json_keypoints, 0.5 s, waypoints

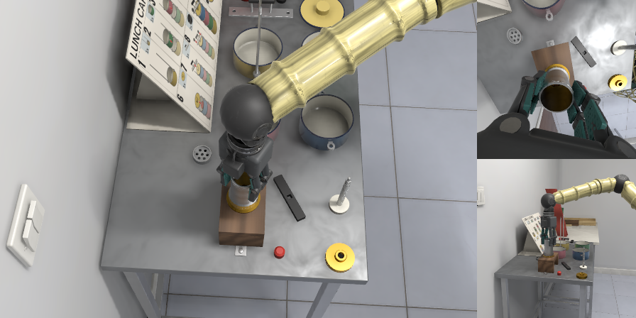R 739 -281 161, 1 1 -100, -90 44 0, 49. Base. Camera 700 206 1157, 5 -47 -88, -99 -12 1
{"arm": {"points": [738.1, -282.2, 281.2, 769.8, -296.5, 161.3, 707.9, -266.2, 161.2]}, "base": [0.0, 0.0, 0.000]}

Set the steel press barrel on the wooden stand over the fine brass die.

{"arm": {"points": [737.8, -281.3, 281.2, 739.2, -311.0, 161.3, 738.5, -251.6, 161.2]}, "base": [0.2, 0.0, 0.000]}
